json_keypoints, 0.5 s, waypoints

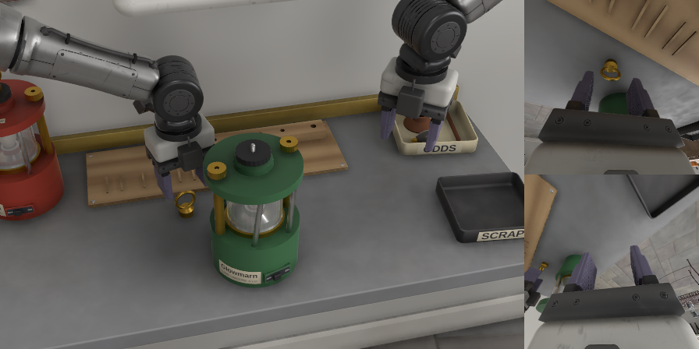R 187 -238 173, 0 0 -100, -60 -80 0, 55. L 278 90 63, 0 0 -100, 28 -96 0, 53. Base. Camera -558 140 786, 74 -16 -65, -21 -98 0
{"right": {"points": [187.5, -238.3, 293.4, 209.8, -207.8, 173.4, 164.4, -267.7, 173.3]}, "left": {"points": [278.1, 89.9, 183.4, 288.6, 54.5, 63.4, 267.7, 125.0, 63.3]}, "base": [0.0, 0.0, 0.000]}

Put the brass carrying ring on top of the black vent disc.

{"right": {"points": [150.6, -289.4, 249.8, 178.8, -264.2, 129.8, 121.8, -313.2, 129.7]}, "left": {"points": [278.0, 91.8, 181.2, 289.0, 56.2, 61.4, 267.8, 126.5, 61.0]}, "base": [-0.1, 0.0, 0.000]}
